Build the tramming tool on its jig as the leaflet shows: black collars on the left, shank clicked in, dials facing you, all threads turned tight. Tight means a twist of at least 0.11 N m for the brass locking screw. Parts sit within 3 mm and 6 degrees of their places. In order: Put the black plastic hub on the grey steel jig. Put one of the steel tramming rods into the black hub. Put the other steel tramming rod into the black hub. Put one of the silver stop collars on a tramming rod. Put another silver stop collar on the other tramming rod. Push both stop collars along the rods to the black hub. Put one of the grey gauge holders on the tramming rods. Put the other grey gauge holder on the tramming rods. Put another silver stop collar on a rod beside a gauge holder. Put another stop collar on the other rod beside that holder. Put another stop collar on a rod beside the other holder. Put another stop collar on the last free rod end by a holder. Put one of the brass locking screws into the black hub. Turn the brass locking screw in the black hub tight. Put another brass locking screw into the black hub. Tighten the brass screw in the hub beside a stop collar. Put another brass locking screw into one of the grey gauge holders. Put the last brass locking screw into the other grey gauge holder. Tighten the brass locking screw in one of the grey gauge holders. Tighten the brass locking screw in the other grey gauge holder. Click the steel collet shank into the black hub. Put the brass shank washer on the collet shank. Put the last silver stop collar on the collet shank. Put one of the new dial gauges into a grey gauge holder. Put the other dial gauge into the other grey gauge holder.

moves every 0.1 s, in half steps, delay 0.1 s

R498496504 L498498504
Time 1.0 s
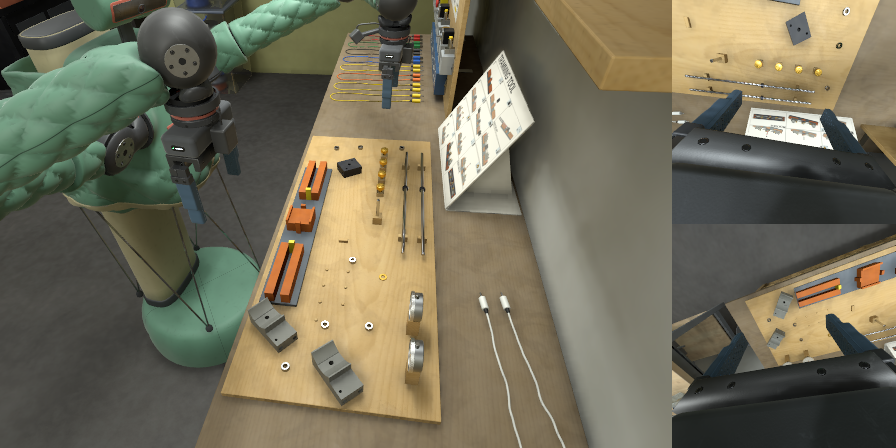C543 R449598377500600500524500597110e336588344 L526615494500600500524500597110e499576617

hold
R499496505 L500496504 B500499500
L500496504
R500496507 L500496504 B499497501
R501496509 L500498507 B499496501
R501496509 L501498509 B499495501
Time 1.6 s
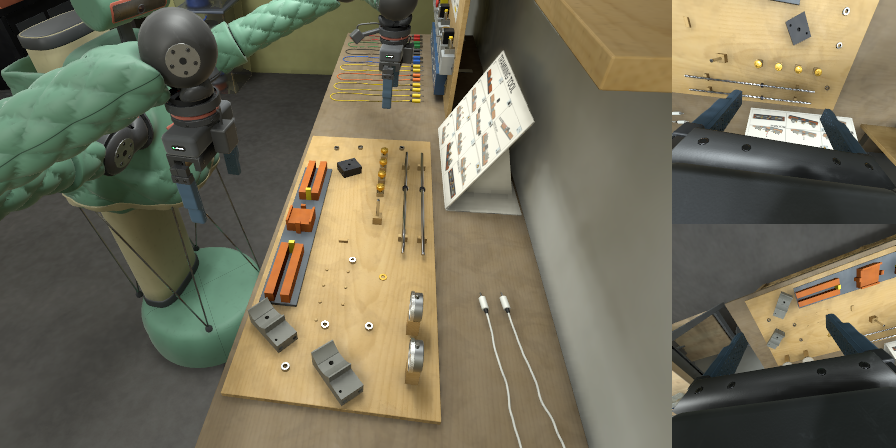C543 R449597378500600500524500597110e336588343 L526615494500600500523500597110e498576617

R501498509 L503496510 B498495500
R503498512 L506498510 B498494501
R502496515 L504496511 B498494501
R502496515500502500500 L505496513 B498493502
R504496514 L506498515500502500500 B497492502
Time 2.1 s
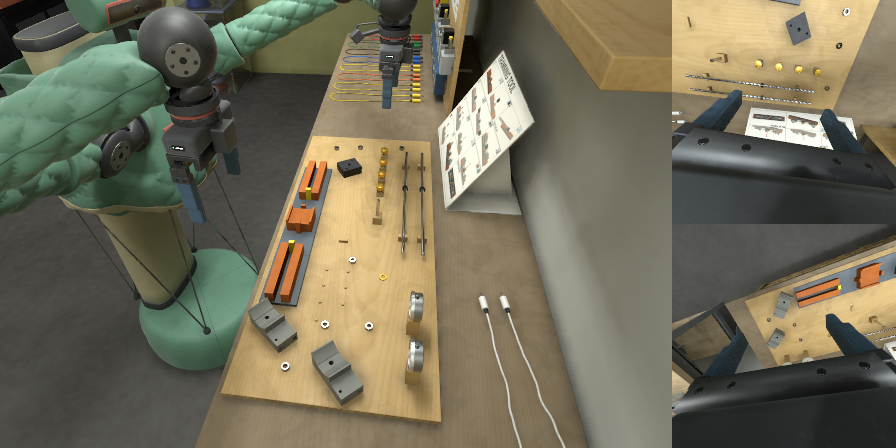C543 R449597378500600500524500597110e336586340 L526614494500600500523500597110e496577616

R505496516 L506498515 B497491502
R504496519 L506498515 B497490501
R504498519 L506496515 B497489501
R506498518 L509496516 B497488502
R505496520 L511496519 B497488503
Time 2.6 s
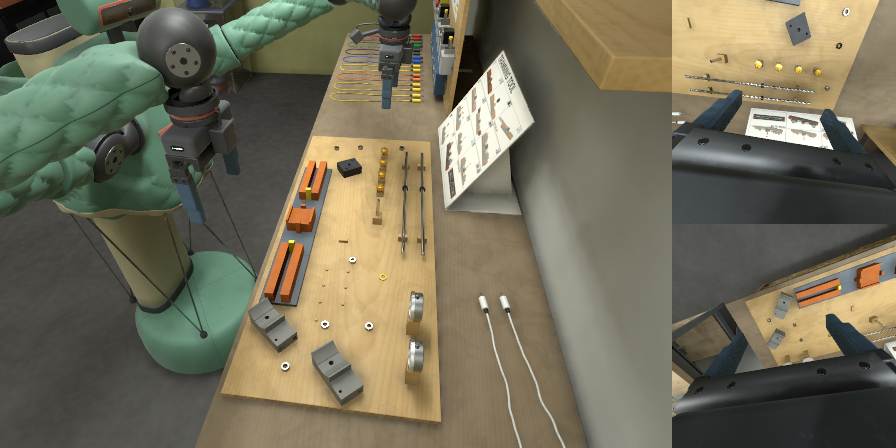C543 R448598377500600500524500597110e336584336 L526614494500600500524500597110e493578615

R506496522500502500500e514476508 L510498522500502500500 B496487502
R507496524 L510498522 B496487502
R505494525 L508496518 B496486503
R508496526 L512496521 B496486503
R507498524 L512498521e500504504 B496485502
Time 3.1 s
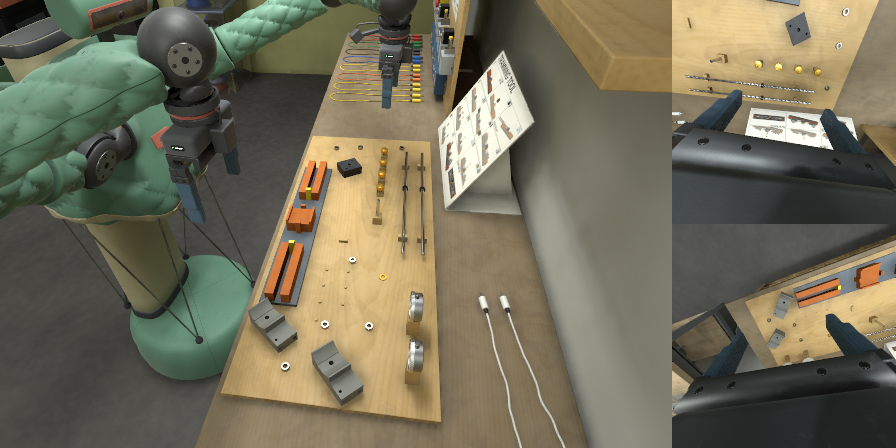C543 R449597377500600500523500597110e337579332 L526614494500600500523500597110e488579613

R507498524500502500500 L513498523500502500500 B496485502
R508496526 L513496523 B495484503
R509496529 L514498524 B495483503
R508496527499502498500 L511496524 B495484503
R508496527e520474512 L514498524499502498500 B495483503
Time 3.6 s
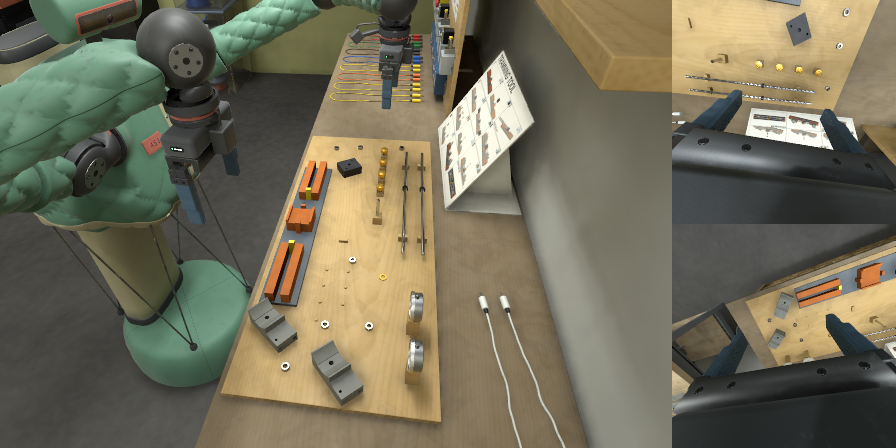C543 R448597377500600500524500597110e338576326 L526614494499600501523500597110e482580611

R508496527e520472512 L514498525 B495483503
R509494529 L514498526 B495483503
R509498529500502500500 L514496526500502500500 B495483503
R509498529 L514498526 B495482503
R509496529 L515498524 B495482503
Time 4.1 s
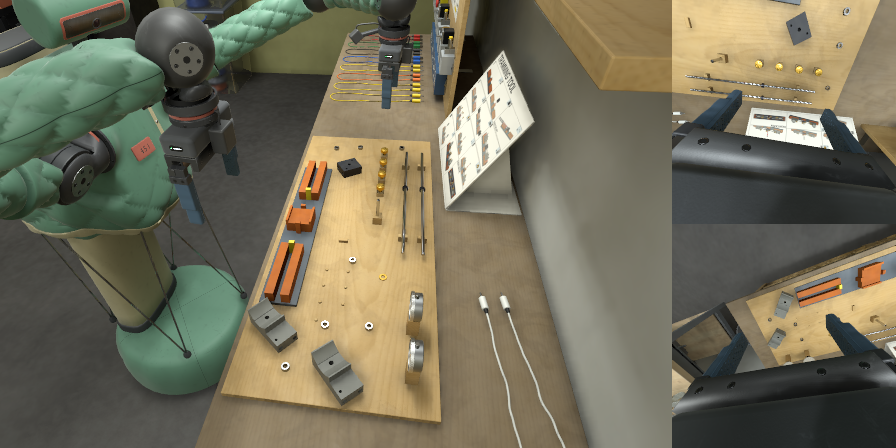C543 R448597377500600500524500597110e339570320 L526614494500600500524500597110e476581608

R508496528 L514498522 B495482503
R507496530500502500500e524474515 L514498526 B495482504
R509498529e525474516 L514496526500502500500 B495482504
R510496531e526476516 L514496527 B495482503
R509496529e527480513 L515498524 B495482503
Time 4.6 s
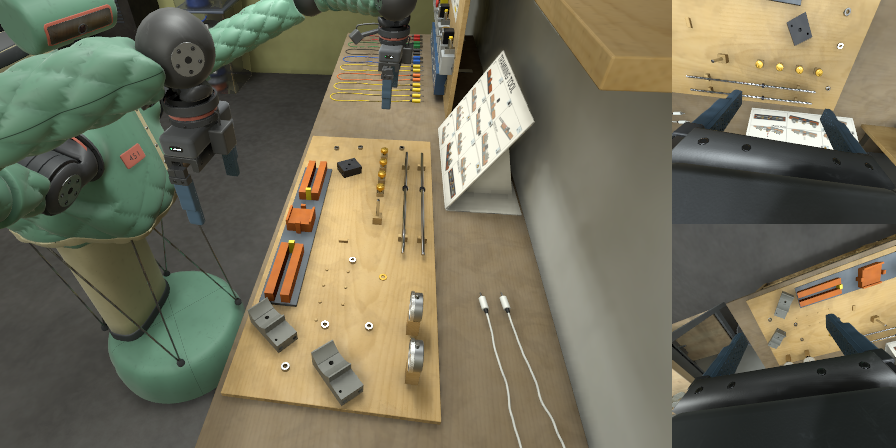C543 R448597377500600500524500597110e340565315 L526614493500600500524500597110e470583605

R509496529500502500500e527480513 L515498524500502500500 B495482503
R508498528e528480515 L513498525 B495483503
R508498529e528480515 L514498527 B495483503
R508496529e528480515 L514496527 B495483503
R509496527500502500500e527482513 L512496523 B495484503
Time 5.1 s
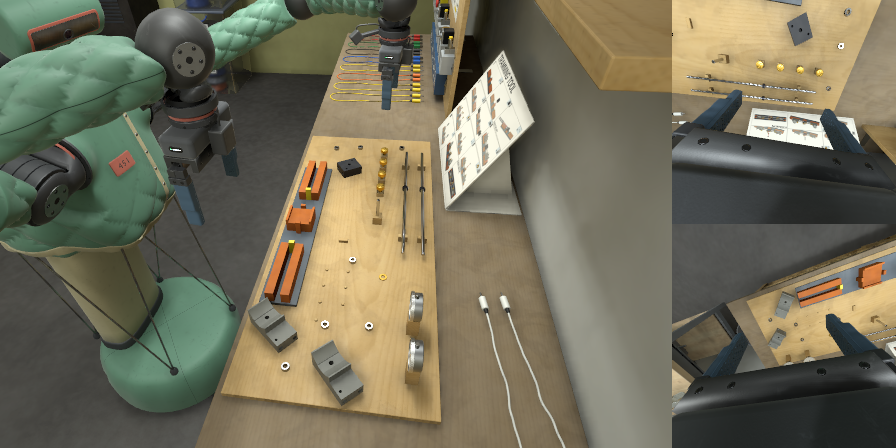C543 R448597377500600500524500597110e342560309 L526615493500600500524500597110e464584601

R508498525e527484513 L514498522500502500500 B495484503
R508498525e525484514 L514498522 B496484503
R506496526e525484514 L511498521e502502499 B496485503
R507496523e525484514 L511496521 B496485502
R505496524500502500500 L511496521 B496486502
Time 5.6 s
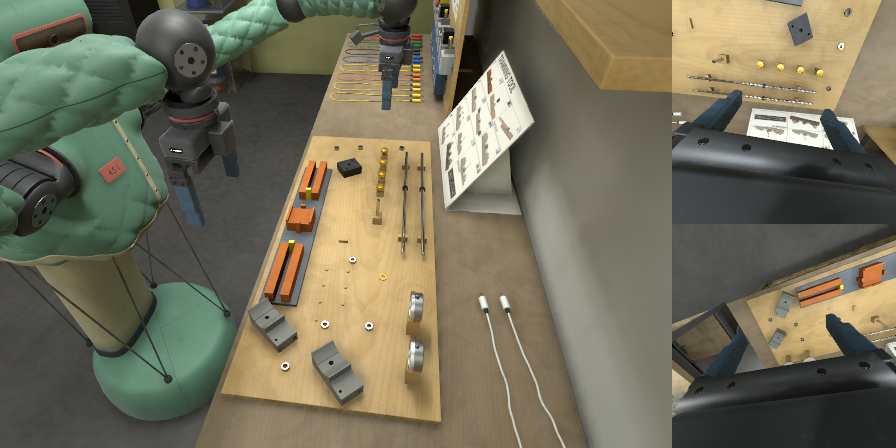C543 R448597376500600500524500597110e344557305 L526614493499600500524500597110e458584597

R504496522 L510498520500502500500 B496486503
R507496523 L510498520 B496487503
R506496522 L510498520 B496488502
R505498520 L509498518 B496488502
R505498520 L509498518 B497488502
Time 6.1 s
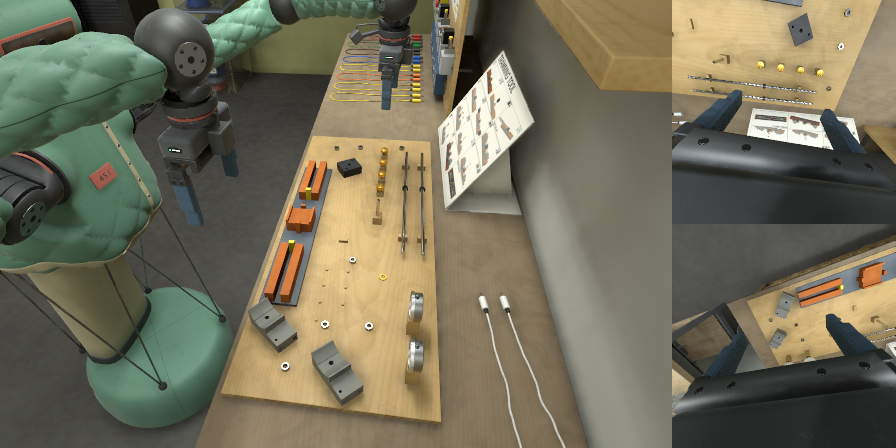C543 R448597376500600500524500597110e346554302 L525615493499600500524500597110e453585594

R504496518500502500500 L507496514499502498500 B497489502
R505496515e520484515 L507496514 B497491501
R503496516 L507498514 B497491502
R502496517 L504496513 B498492502
R502498514 L505498511 B498492502
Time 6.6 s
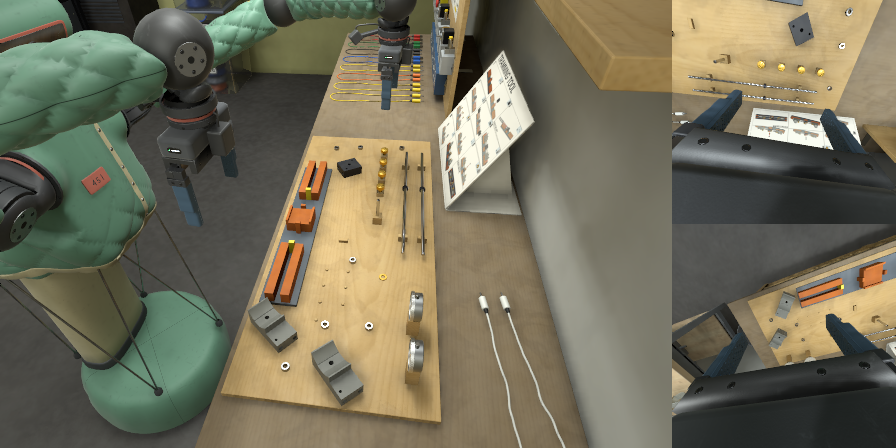C543 R448597376500600500524500597110e347551300 L525614493500600500524500597110e450586591

R503498512 L504498509 B498493501
R502496510 L504498509 B498494501
R500496509 L502496510 B499495501
R500496509 L500496509 B499496500
L499498507 B499497500
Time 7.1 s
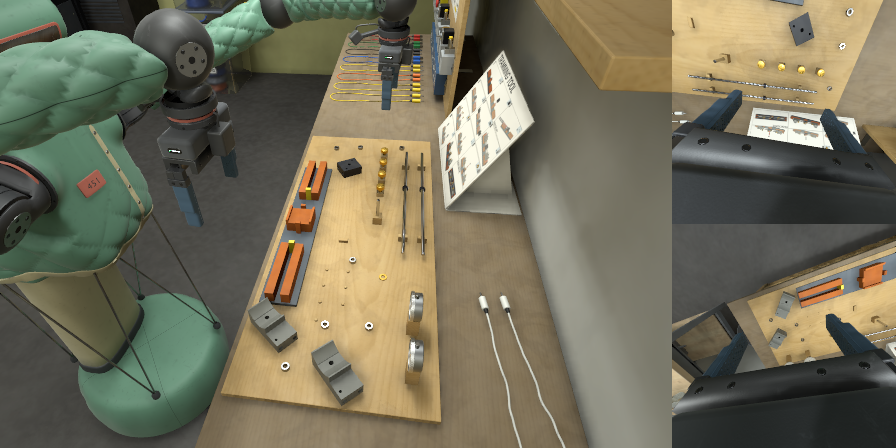C543 R448597376500600500524500597110e348550298 L525614492500600500523500597110e448586589

R498496505 L500498504 B499498500
R497496504
B500499500
R499498503
hold
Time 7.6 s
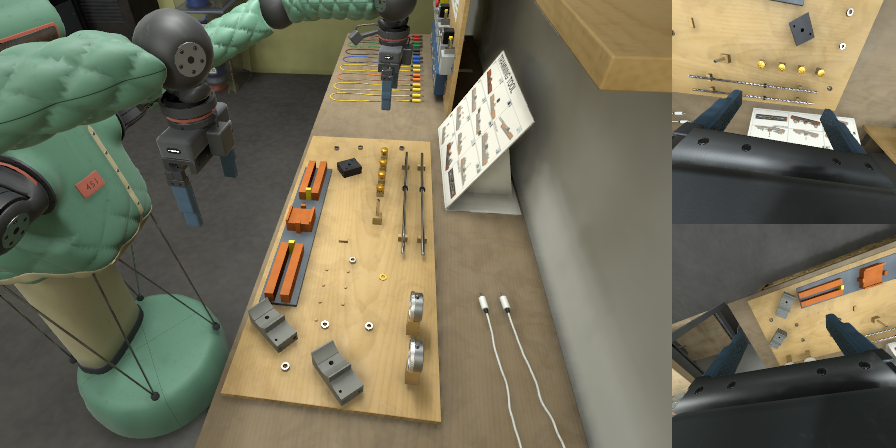C543 R448597376500600500524500597110e348550298 L525615492500600500523500597110e448586589

hold
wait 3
R498498501e516494501 Le509500491
Re516488501 L498500501e508496494
Re518484500 Le508492494
R497500504e518482500 Le509494496
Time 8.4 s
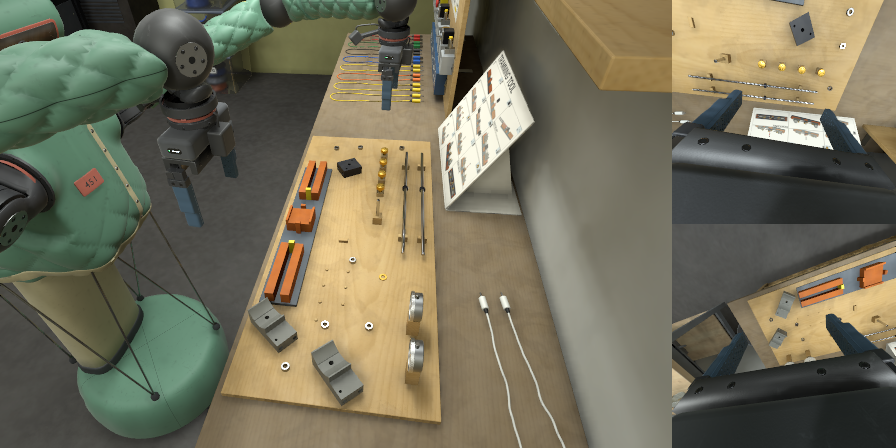C543 R448597375500600500524500597110e349548297 L525615492500600500523500597110e448584589

R497500504e517478499 Le509490496
Re519476498 Le509488496
Re519474498 Le510484498
Re521472497 Le510482498
Re521470497 Le510480498
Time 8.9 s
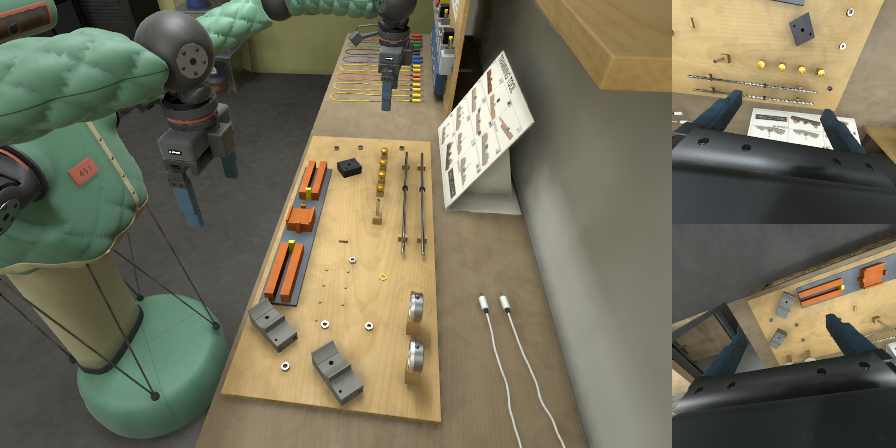C543 R448598376500600500524500597110e350542295 L525615492500600500523500597110e448579591

Re521470497 Le509482496
Re521470499 Le511482495
Re521470499 Le511482495
Re521470499 Le509482496
Re521470499 Le509482496
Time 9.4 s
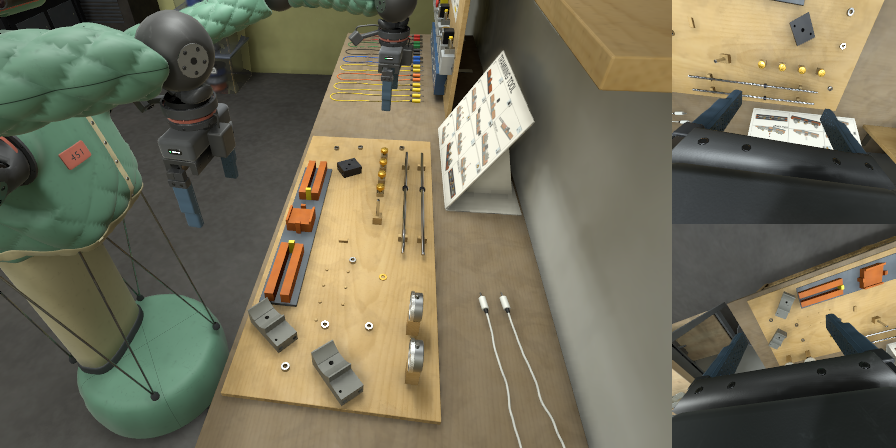C543 R448598376500600500524500597110e351534294 L525615492500600500524500597110e449573592

Re521470499 Le511482495
Re524470500 Le510482493
Re524468500 Le510480493
R496496502e524466500 Le510478493
Re523470502 Le510482493
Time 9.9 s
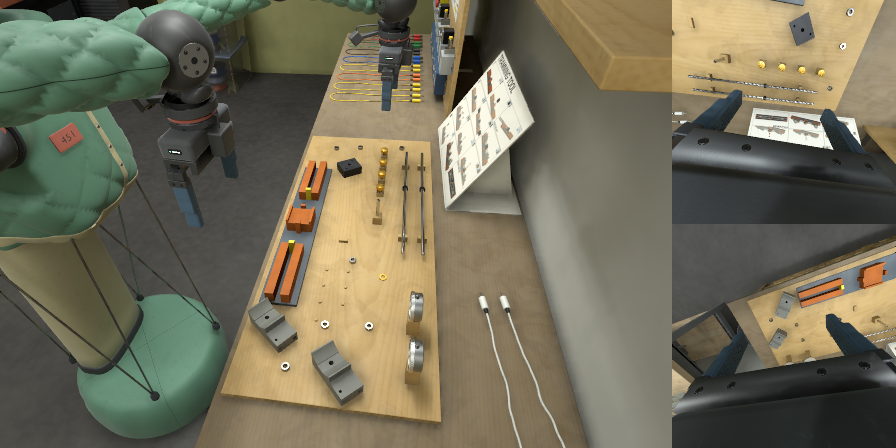C543 R448598376499600500524500597110e354526292 L525615492500600500523500597110e449567594

Re521474503 L497496504e509486491
Re521482503 Le509492491
R498494501e520484504 L498494501e508492489
Re520488504 Le510496489
hold
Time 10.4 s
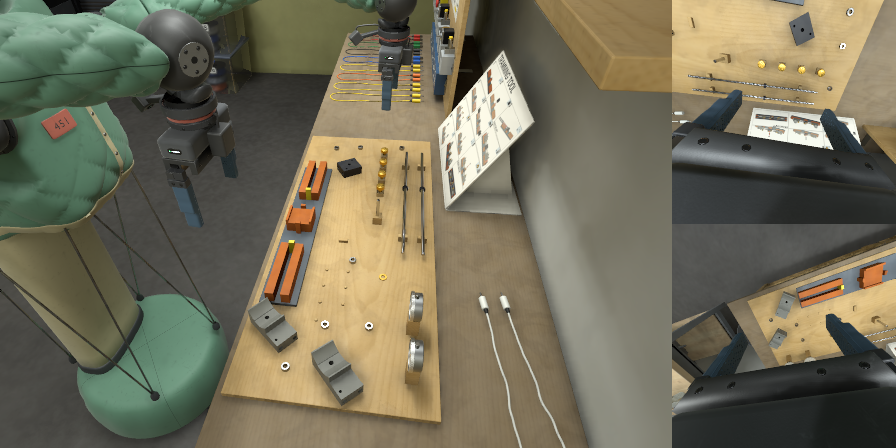C543 R448598376500600500524500597110e355522292 L526615492500600500523500597110e450563594

hold
hold
hold
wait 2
E508506
E531522
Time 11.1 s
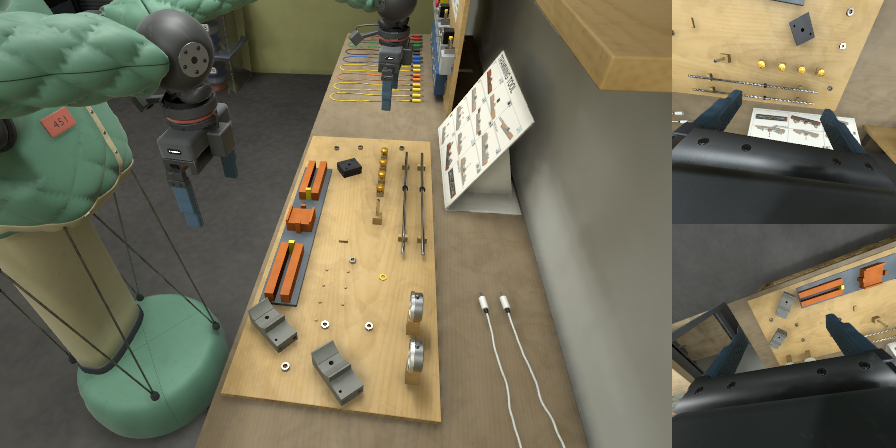C543 R448598375500600500524500597110e355521292 L525615492500600500523500597110e450563594

E558542
E577556
E574554
E550537
hold
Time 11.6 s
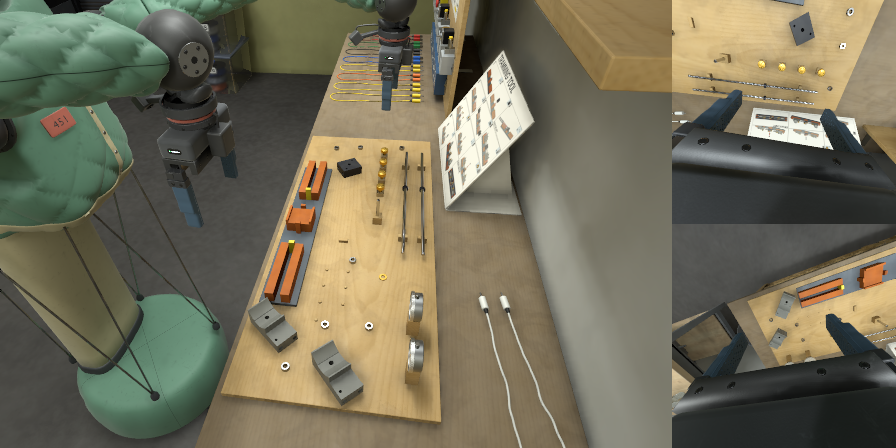C543 R448598375500600500524500597110e355521292 L526615492500600500523500597110e450563594

hold
hold
hold
hold
hold
L485522507500494500495
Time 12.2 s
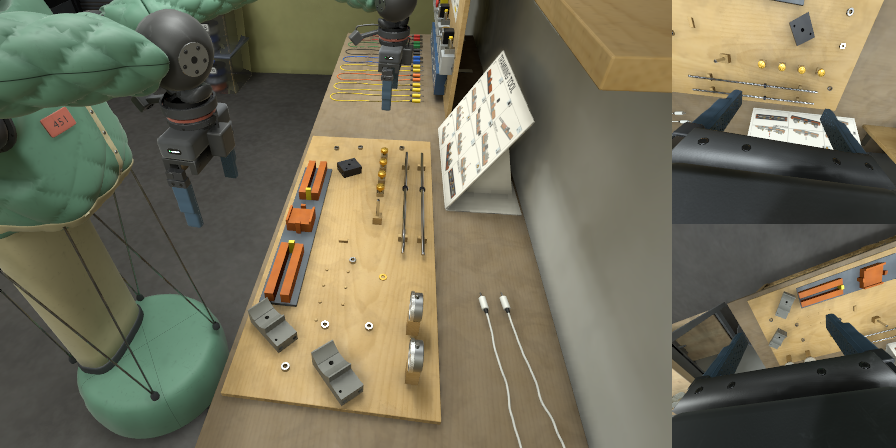C543 R448598375500600500524500597110e355521292 L525615492500600500523500597110e450563594

L469552515500486500479
L452582526500472500500e489538529
L443600531500458500482e483540536
L437612534500446500500e481546538
L437612532498440500500e481550536
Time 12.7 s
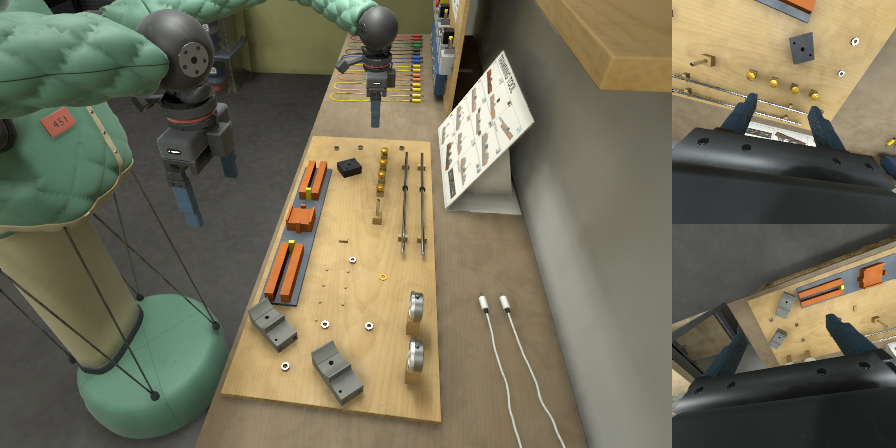C543 R448597376500600500524500597110e355521292 L514636498500600500495500600072e445571604

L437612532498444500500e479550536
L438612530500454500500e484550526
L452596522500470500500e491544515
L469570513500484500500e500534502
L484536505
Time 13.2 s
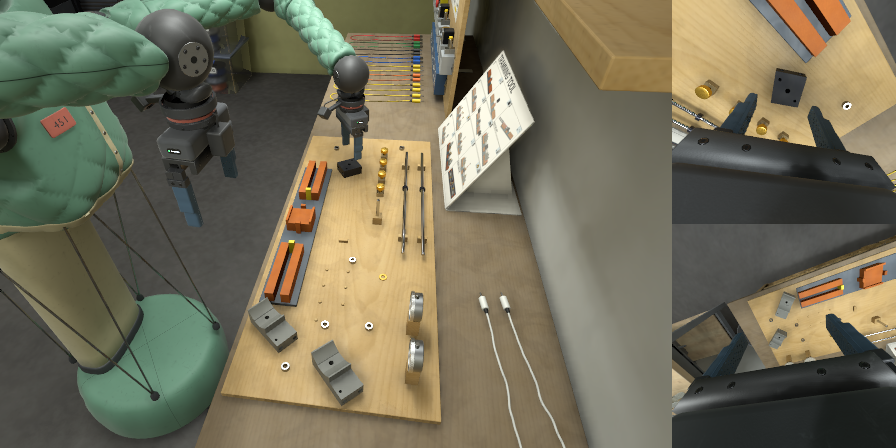C543 R448597376500600500524500597110e355521292 L501662504500600500461500592072e440581612

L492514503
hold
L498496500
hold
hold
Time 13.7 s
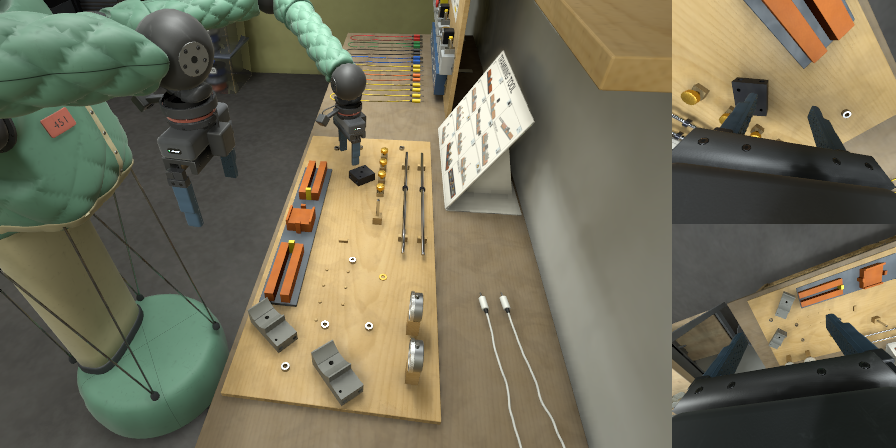C543 R448597376500600500524500597110e355522292 L501664504500600500460500592072e439582612

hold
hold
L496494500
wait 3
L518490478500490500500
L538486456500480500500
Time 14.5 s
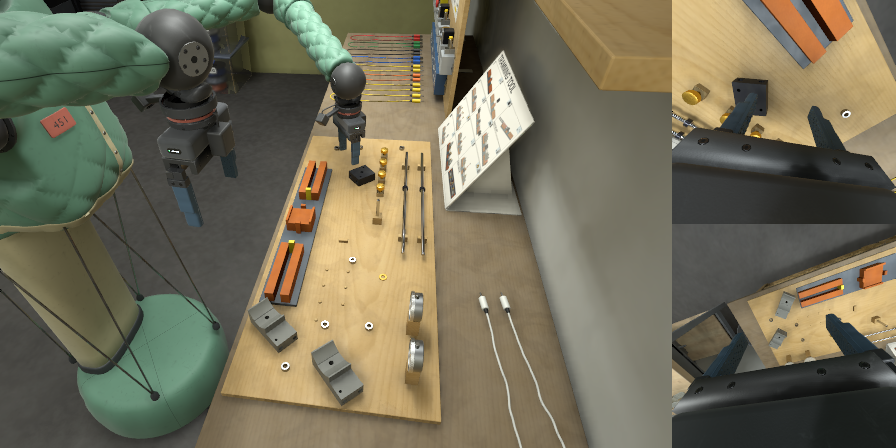C543 R448597376500600500524500597110e355522292 L501663504500600500460500592072e440581611

L543494448500478500500
L534506459500484500500
L518506476
hold
hold
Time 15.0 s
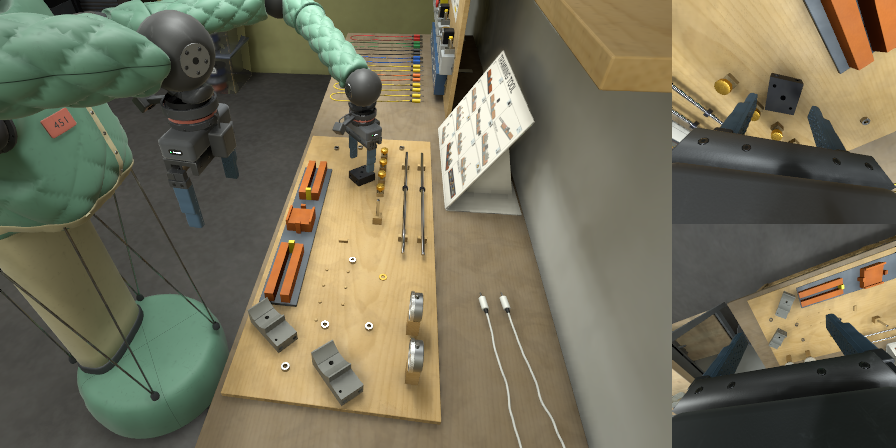C543 R448598375499600500524500597110e355522292 L509664494500600500448500585072e447582602

hold
hold
hold
hold
hold
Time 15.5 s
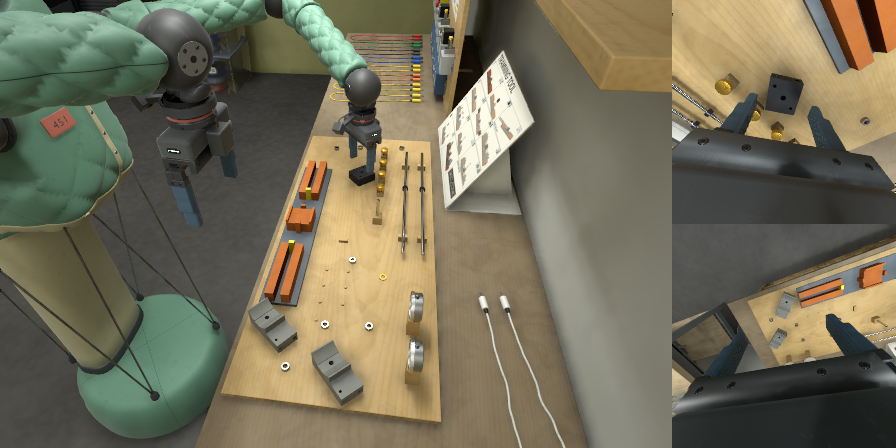C543 R448598376500600500524500597110e355522292 L509663494500600500448500585072e447582602

L500516500
L500534500500498500500e512516483
L500546500e512518483
L502540502
L500524502
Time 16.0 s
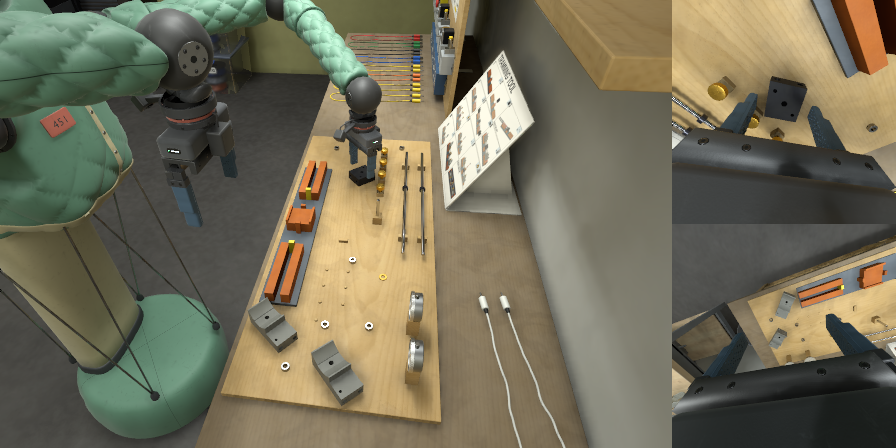C543 R448598376500600500524500597110e355522292 L510671494500600500447500585072e448585600

hold
hold
hold
L498498500500500500465
hold
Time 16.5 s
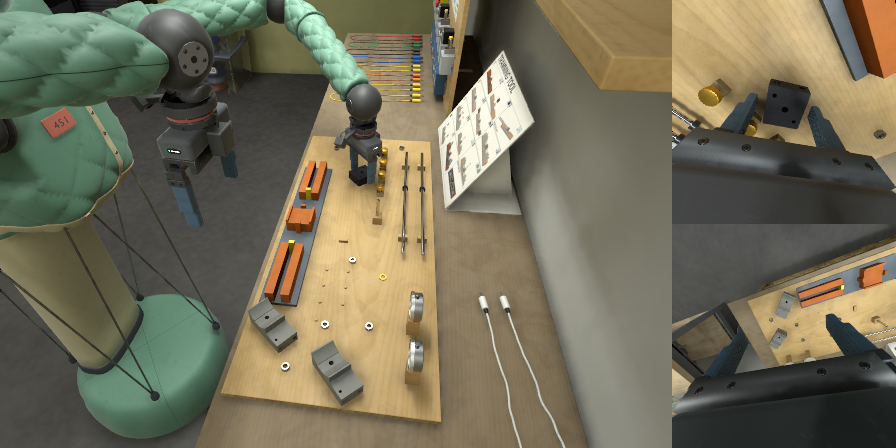C543 R448597376500600500524500597110e355522292 L510673494500600500447500585072e448586600

hold
hold
hold
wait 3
L498474502
L494452499500502500500
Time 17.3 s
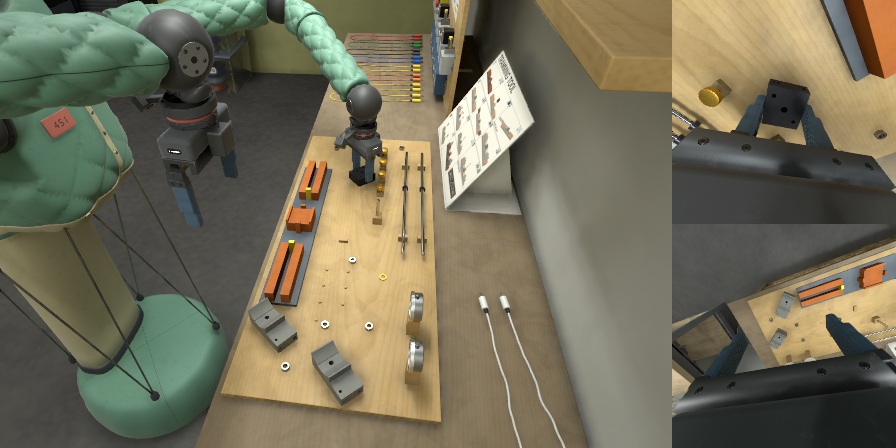C543 R448598376500600500524500597110e355522292 L510673494500600500447500585050e448585601

L480444480498516498500
L462456457498534498500
L446472435500564496500e521490468
L437480421500588496500e528490455
L437484421499600494500e528492455
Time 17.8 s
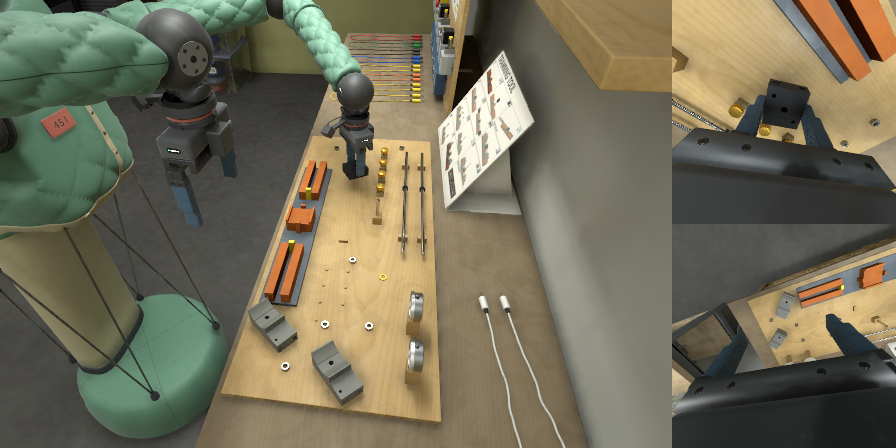C543 R448597376500600500524500597110e355522292 L502663484502600499478501598050e451581597

L446486433499602494500e524496460
L451486442499604494500e521500466
L453488448501606492500e521500462
L455486448501604492500e521498462
L453488444503604490500e522498458
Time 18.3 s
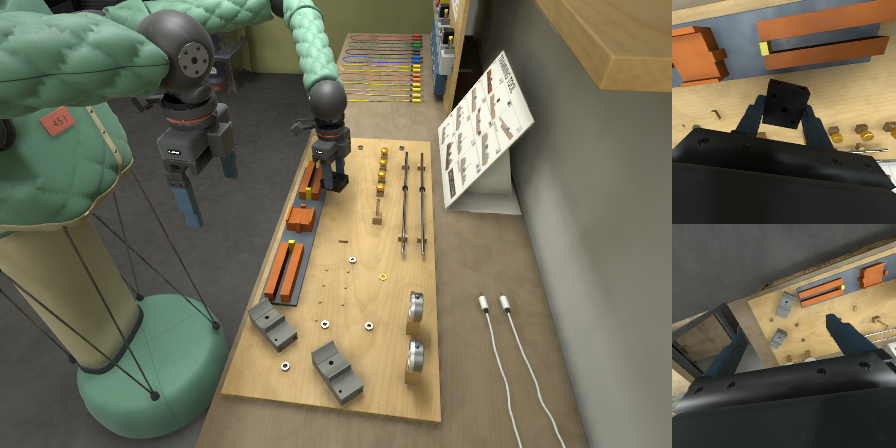C543 R448598375500600500524500597110e355521292 L489660468506600496564499577050e455579589

L448486436503604490500e525494448
L442486431505600490500e527490443
L439484427505586491500e528488437
L442486431503568494500
L455498450502544496500
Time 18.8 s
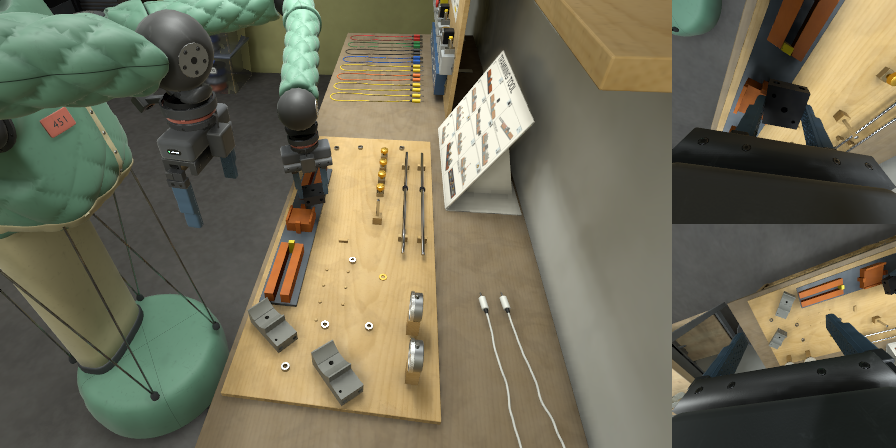C543 R448598375500600500524500597110e355521292 L475657450510599494600491503050e461575575

L471512472500522498500
L487512491500508498500
hold
hold
L498496500
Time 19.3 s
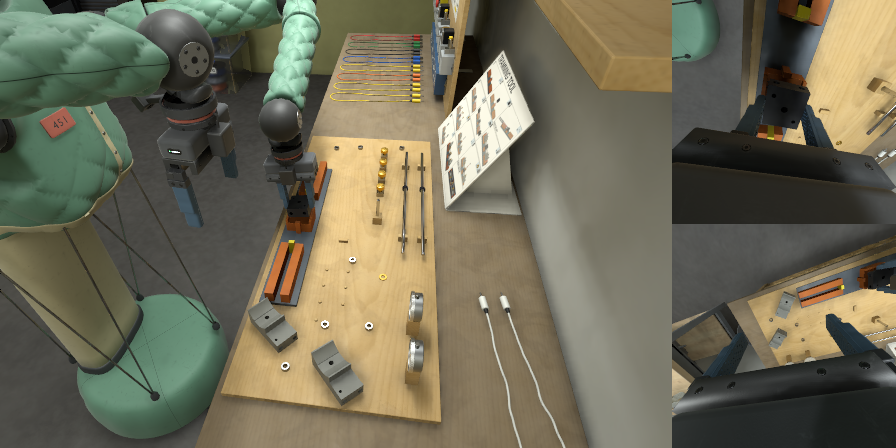C543 R448598376500600500524500597110e355521292 L470659444510599493599489488050e463576571

hold
hold
hold
hold
L498498504500502500500
